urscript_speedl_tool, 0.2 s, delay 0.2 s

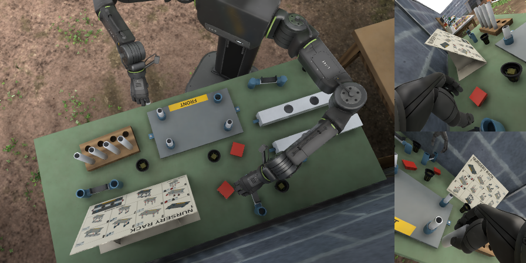R -203 1050 404, -1 100 -1, 10 -1 -99, 16, tips 13 24 104, 18 50 105, 3 54 106, -11 46 102, -24 48 92. L 172 1064 79, 0 100 1, 86 0 50, 48, tips 13 -9 105, 18 -70 106, 3 -70 105, -10 -70 102, -23 -71 92. Base. Camera 1215, 0 97 25, 100 0 0

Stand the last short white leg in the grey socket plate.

speedl(in_tool([0.212, 0.050, -0.002, -0.01, 0.00, -0.70]), a=5) # right
rq_move(253) # right
set_thumb([0.000, 0.000, 0.000]) # right
set_index([0.000, 0.000, 0.000]) # right
set_middle([0.000, 0.000, 0.000]) # right
set_ring([0.000, 0.000, 0.000]) # right
set_little([0.000, 0.000, 0.000]) # right
speedl(in_tool([-0.074, 0.047, 0.106, 0.00, 0.00, 0.28]), a=5) # left
rq_move(104) # left
set_thumb([0.000, 0.000, 0.000]) # left
set_index([0.000, 0.000, 0.000]) # left
set_middle([0.000, 0.000, 0.000]) # left
set_ring([0.000, 0.000, 0.000]) # left
set_little([0.000, 0.000, 0.000]) # left
set_base([0.000, 0.000, 0.00])
